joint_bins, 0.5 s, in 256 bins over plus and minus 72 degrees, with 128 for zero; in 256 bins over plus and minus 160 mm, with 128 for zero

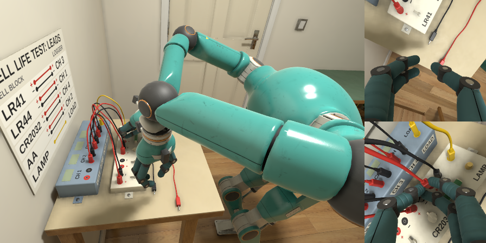R joints 143 37 -108 94 -104 81 53, 620 -53 74, 56 -32 -77, -73 -63 -27, 0, tips 0 -8 145, 12 12 147, -12 -1 143. L joints 141 77 -99 100 -64 79 -105, 531 199 125, 1 -15 -99, -90 -43 5, 18, tips 0 18 146, 12 -17 147, -12 -17 146. Torso joints 322. Base. Camera 553 550 526, -18 -82 -55, -98 16 8

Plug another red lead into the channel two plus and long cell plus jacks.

125 127 126 128 125 125 131 0 128 131 126 128 131 130 128 126 127 128 128 128 128 128 128 128 36 128 128 128 128 128 128 128 128 128 128 128 128 128
